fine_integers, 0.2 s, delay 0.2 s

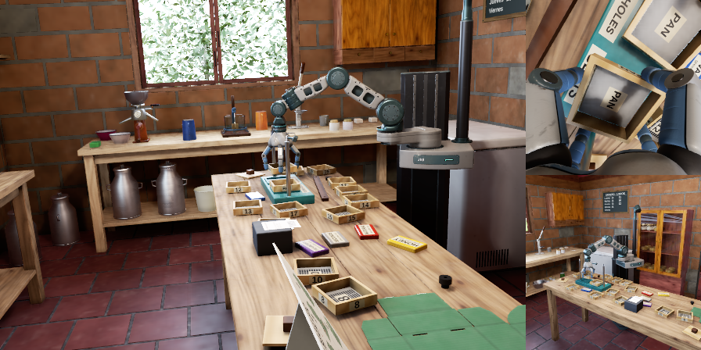R 197 -623 113, 0 0 -100, 23 -97 0, 115, tips 0 -67 157, 67 0 158, 0 68 158, -67 0 157. Base. Camera 2258 -58 567, -93 -30 -22, -29 96 -5
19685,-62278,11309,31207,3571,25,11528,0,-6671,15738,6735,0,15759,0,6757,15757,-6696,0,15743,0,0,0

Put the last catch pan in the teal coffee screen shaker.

18677,-64450,8622,31370,1730,51,10073,0,-5050,15725,4236,300,15559,-100,4159,15560,-4096,300,15543,-1,0,5
